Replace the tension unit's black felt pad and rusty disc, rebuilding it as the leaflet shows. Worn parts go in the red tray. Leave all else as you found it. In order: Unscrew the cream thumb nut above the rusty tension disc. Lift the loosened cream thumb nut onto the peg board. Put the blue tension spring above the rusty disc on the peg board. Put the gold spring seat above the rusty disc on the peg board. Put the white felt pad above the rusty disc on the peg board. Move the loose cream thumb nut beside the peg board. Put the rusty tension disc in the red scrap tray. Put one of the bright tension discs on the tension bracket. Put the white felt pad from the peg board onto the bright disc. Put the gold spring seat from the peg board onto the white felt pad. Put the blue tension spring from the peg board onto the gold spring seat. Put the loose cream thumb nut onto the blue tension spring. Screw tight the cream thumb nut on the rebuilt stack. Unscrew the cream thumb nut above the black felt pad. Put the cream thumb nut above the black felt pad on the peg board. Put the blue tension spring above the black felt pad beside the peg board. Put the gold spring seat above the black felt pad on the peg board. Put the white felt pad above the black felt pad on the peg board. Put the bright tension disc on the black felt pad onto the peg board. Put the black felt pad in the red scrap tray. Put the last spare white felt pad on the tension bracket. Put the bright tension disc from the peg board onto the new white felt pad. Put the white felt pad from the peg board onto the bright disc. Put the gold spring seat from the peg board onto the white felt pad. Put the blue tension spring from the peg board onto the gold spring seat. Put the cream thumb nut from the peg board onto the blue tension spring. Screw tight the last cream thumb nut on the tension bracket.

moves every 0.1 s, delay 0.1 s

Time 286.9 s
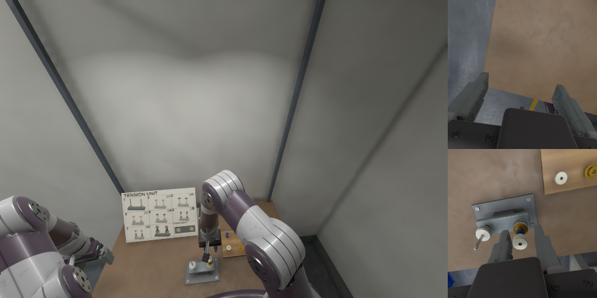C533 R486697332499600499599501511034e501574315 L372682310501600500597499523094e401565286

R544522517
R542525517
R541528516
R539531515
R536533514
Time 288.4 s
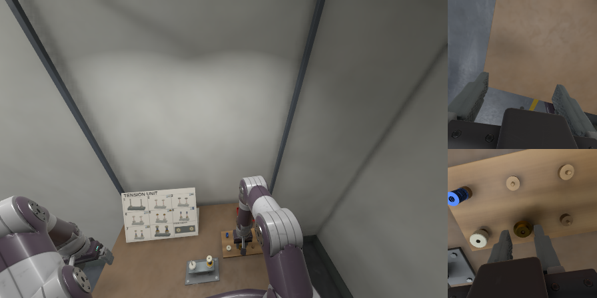C533 R523727348500600500599500511034e526601338 L372682310501600500597500523094e400565286

R501506499
R500503499
hold
R501500499
R501500499500500500479
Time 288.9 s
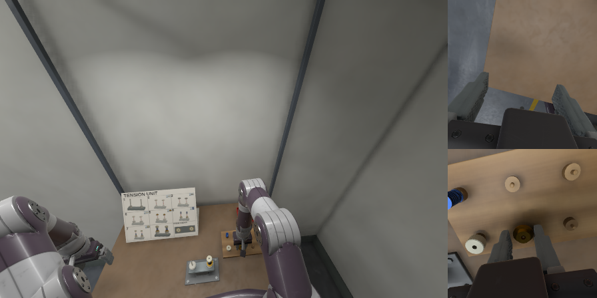C533 R523730348500600500599500511034e526604338 L372682310501600500597500523094e400565285

hold
hold
hold
R501499499500500500493
R501499499500500500504
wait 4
R501489500
R500478499
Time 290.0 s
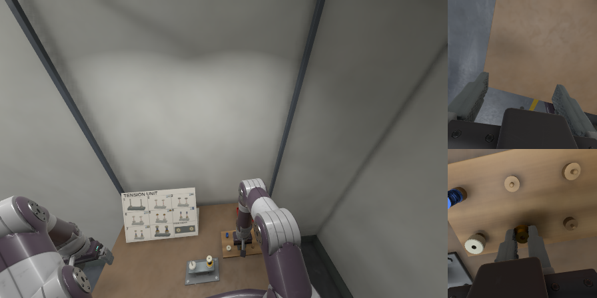C533 R523730348500600500599500511019e526604338 L372682310501600500597500523094e400565285

R493470495
R483468491
R474467488
R468468485
R464469484
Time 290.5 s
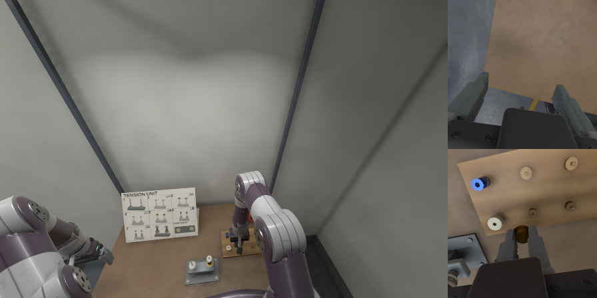C533 R516715345500600500599500510019e521590333 L372682310500600500597500523094e400565285

R462471483
R460473482
R460475481
R459478481
R457480481
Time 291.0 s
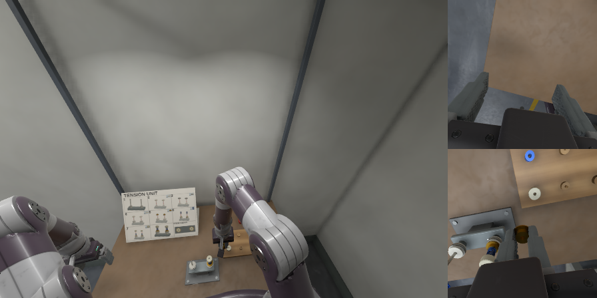C533 R496700336501600500599499510019e507576320 L372682310501600500597500523094e400565286

R456483481
R455486481
R455490480
R457494480500500501500
R465498484
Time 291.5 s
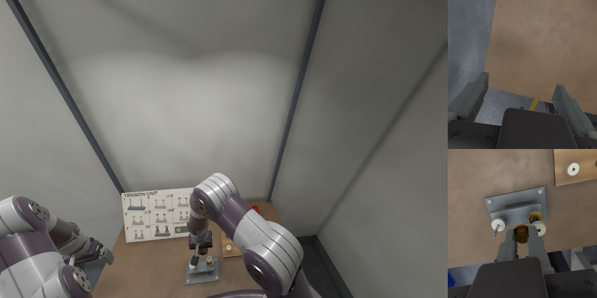C533 R473692326501600500599499510019e494572308 L372682310501600500597500523094e401565286

R475501489
R488501494
R497500497
hold
hold
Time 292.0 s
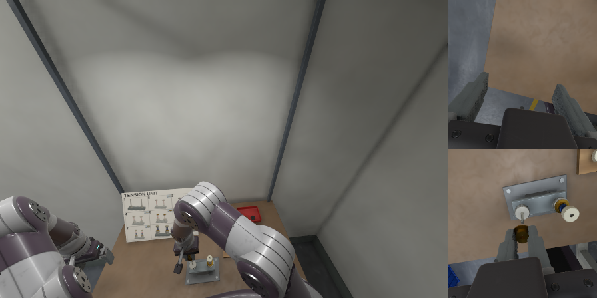C533 R461692321500600500599500511019e489573303 L372682311501600500597500523094e401565286

R501510499
R501520499
R502522499
R501518499
R501512499
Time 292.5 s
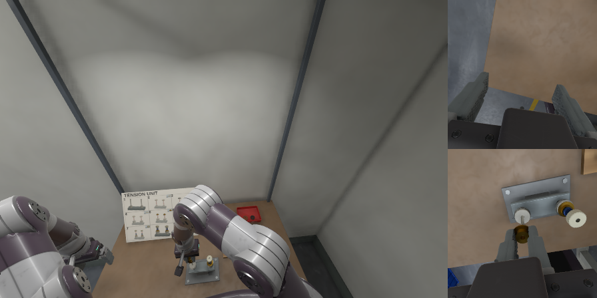C533 R461699321500600500599500511019e486579305 L372682311501600500597500523094e401565286

R502508499
hold
R502501499
hold
hold
R501510499
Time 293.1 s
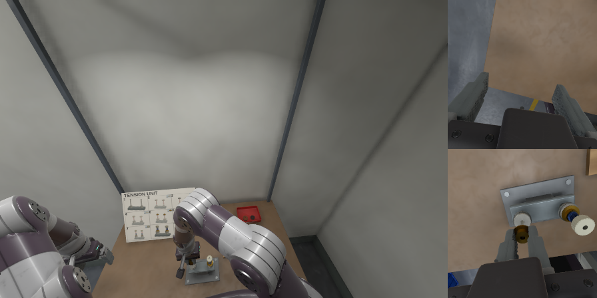C533 R461703321500600500599500511019e485582306 L372682311501600500597500523094e401565286

R501521499
R501523499
R501518500500500500515
R501510500500500500511
hold
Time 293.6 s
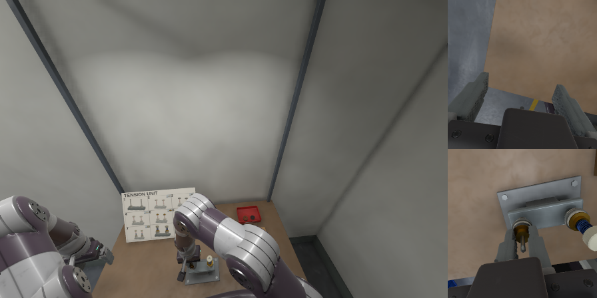C533 R461712321500600500599500511033e482590307 L372682310501600500597500523094e401565286

hold
R501499499
hold
hold
R501489499
R501479499
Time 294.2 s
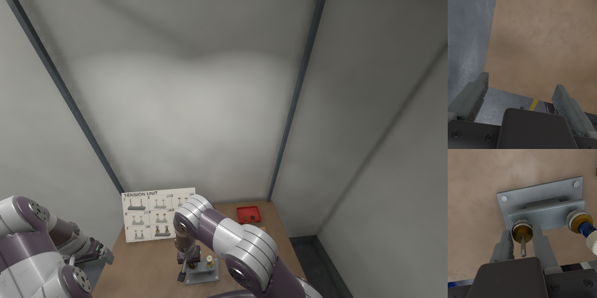C533 R461713321500600500599500511030e482591308 L372682310501600500597500523094e401565286

R501471499
R503469501
R512472510
R524480521500500500500
R532491529
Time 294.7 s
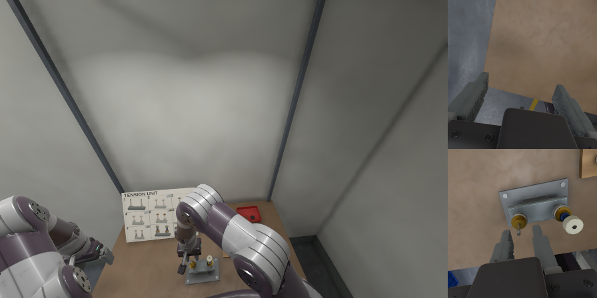C533 R464699324500600500599500511030e487579307 L372682311501600500597499523094e401565286

R536500533
R537507534
R537512534
R536517533
R535520532
